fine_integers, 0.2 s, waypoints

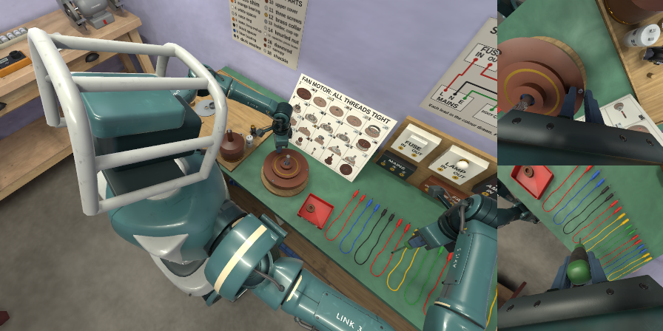R 401 -508 272, 0 0 -100, 89 -46 0, 29. L 493 34 101, 0 0 -100, 69 72 0, 17. Base. Camera -10 -288 928, 36 37 -85, 67 -74 -3
40110,-50792,27162,-26782,-16371,29,2882,49274,3369,10128,-11754,-29130,-44,1671,0,0,0

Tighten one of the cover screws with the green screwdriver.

40201,-50354,27162,-26565,-16720,29,37,49050,3827,11228,-11243,-29330,-44,1670,0,0,1
